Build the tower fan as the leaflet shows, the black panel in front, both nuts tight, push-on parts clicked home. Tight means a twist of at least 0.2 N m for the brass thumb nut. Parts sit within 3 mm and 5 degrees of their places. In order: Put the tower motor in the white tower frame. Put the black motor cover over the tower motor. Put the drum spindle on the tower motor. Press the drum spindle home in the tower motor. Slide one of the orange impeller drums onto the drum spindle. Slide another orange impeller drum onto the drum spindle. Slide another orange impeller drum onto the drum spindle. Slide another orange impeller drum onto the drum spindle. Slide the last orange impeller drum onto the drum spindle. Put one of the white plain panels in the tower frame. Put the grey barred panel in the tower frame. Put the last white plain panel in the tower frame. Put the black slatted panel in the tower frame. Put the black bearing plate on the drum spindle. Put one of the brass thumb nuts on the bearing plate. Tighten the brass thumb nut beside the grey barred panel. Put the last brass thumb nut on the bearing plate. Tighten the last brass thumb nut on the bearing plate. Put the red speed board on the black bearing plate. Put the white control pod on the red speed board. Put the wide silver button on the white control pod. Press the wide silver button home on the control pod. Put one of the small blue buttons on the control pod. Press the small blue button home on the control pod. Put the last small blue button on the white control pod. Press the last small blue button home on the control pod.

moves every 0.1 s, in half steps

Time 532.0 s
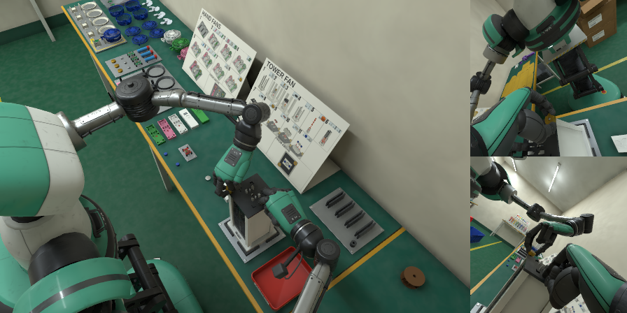C552 R508686354461570559462429559000t521544580i518546623m506543575r490540566l478539559e492663246 L486684367501600499566500575015t514468624i524442625m506434625r490457556l478459551e429643410

L504506498501504503500t499488496m500508497
Ri502490496
hold
Ri502489495
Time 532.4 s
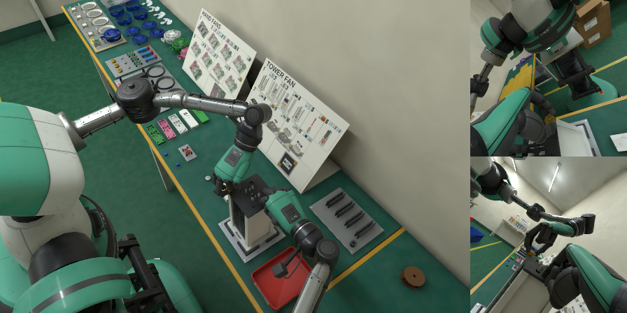C552 R508686355461570559462429559000t521544580i518545624m506543575r490540566l478539559e492663246 L486684367500600499567500574015t514468624i524442625m507435625r490457556l478459551e429644410

Ri503489495 L506506494502498501500t499493498i500502499m500504499
Ri502489495 L506506494502492501500t500499500i500501500m500501500
Ri502491495 L504506493502480501500t500501500i500499500m500499500e495496511
Ri502490495 L504506493501464503500t500501500i499498500m500498500e480498527
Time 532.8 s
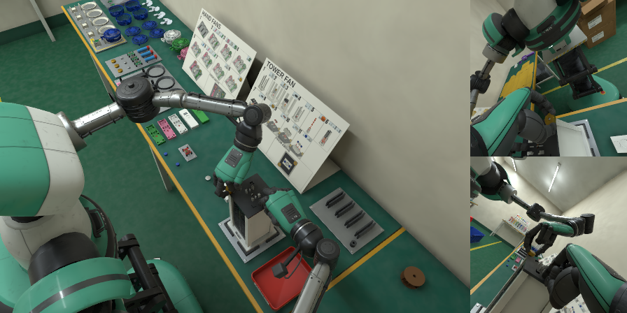C552 R508686355461570560462429559000t521544580i518544623m506543575r490540566l478539559e492663246 L486684367500600501562499579017t514469624i524441625m507434625r490457556l478459551e429643411

R501512498i502492496 L504502493499442502500t500501500i499497500m500498500e468500546
Ri502491496 L502500494500416500500t500502500i500497500m500497500e448498566
Ri501489495 L499498494500400500500t499503500i500497500
Ri500488494 L497496493498394499500t499502499m500499500e428478568
